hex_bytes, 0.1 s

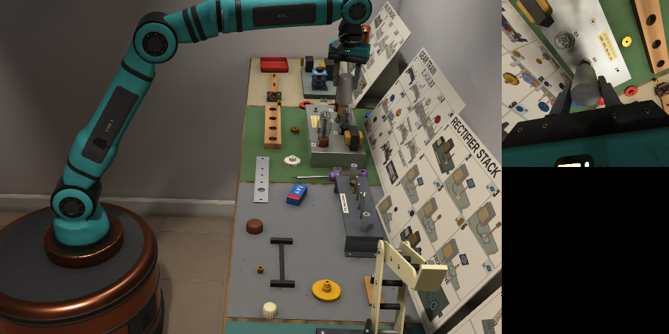R 287 611 1512, 0 100 0, -93 0 37, 48. Camera 1626, 1 51 86, 100 -1 0

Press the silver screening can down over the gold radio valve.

80280289C800800800A84
